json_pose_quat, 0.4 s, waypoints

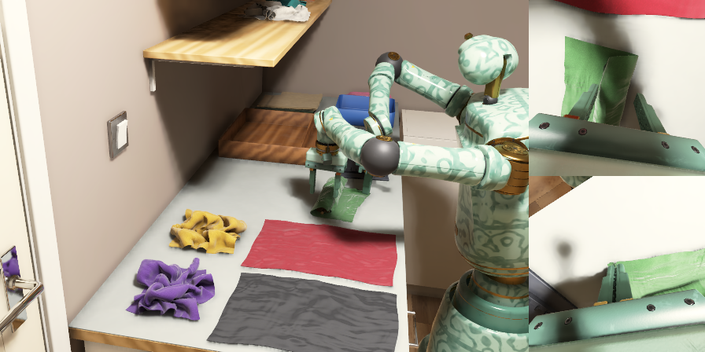R 433 -67 15, 7 -1 -100, 22 97 1, 2. L 555 66 56, 0 0 -100, 99 -15 0, 59. Base. Camera 466 1579 740, 16 -91 -39, -98 -19 3
{"right": {"position": [0.433, -0.067, 0.015], "rotation": [0.033, 0.113, 0.993, 0.001], "gripper": 0.002}, "left": {"position": [0.555, 0.066, 0.056], "rotation": [0.000, 0.759, 0.651, 0.000], "gripper": 0.059}, "base": [0.000, 0.000, 0.000]}

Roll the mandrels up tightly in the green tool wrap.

{"right": {"gripper": 0.003}, "left": {"position": [0.548, 0.072, 0.060], "rotation": [0.001, 0.720, 0.694, 0.005], "gripper": 0.056}}
